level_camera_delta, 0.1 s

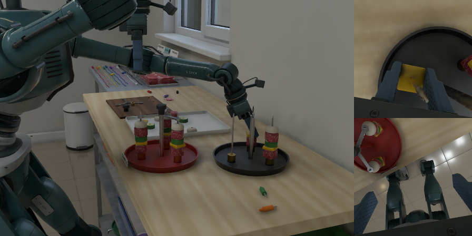R -98 166 1013, 0 100 0, 7 0 -100, 110. L 251 423 1214, 46 89 -2, -5 1 -100, 34. Base. Camera 499, 0 30 95, 100 0 0

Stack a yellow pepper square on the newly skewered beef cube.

L500500500500500500512 B500500500
